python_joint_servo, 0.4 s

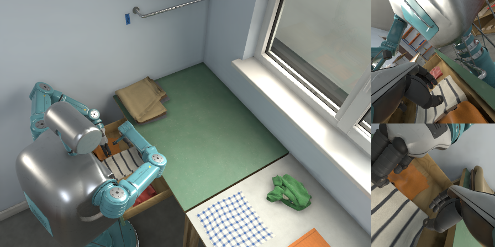R joints 75 -6 -89 76 52 -65 13, 443 148 769, 4 -24 -97, 33 92 -21, 29, tips 15 25 124, 21 69 125, 4 69 125. L joints 89 67 -120 113 -40 41 76, 316 193 770, -8 -29 -95, 26 92 -30, 30, tips 15 -24 124, 21 -69 125, 4 -69 125. Torso joints 238. Base. Camera -113 -735 2218, 48 40 -78, 67 -74 3
right.servo_j([1.306, -0.109, -1.554, 1.331, 0.907, -1.128, 0.222])
right.gripper.move(0.029)
right.move_thumb(0.015, 0.025, 0.124)
right.move_index(0.021, 0.069, 0.125)
right.move_middle(0.004, 0.069, 0.125)
left.servo_j([1.546, 1.162, -2.087, 1.968, -0.703, 0.717, 1.328])
left.gripper.move(0.030)
left.move_thumb(0.015, -0.024, 0.124)
left.move_index(0.021, -0.069, 0.125)
left.move_middle(0.004, -0.069, 0.125)
torso.move(0.238)
base.move(0.000, 0.000, 0.000)

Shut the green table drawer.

right.servo_j([1.368, -0.067, -1.500, 1.458, 0.947, -1.227, 0.259])
left.servo_j([1.608, 1.270, -2.093, 2.073, -0.736, 0.763, 1.379])
left.move_thumb(0.015, -0.025, 0.124)
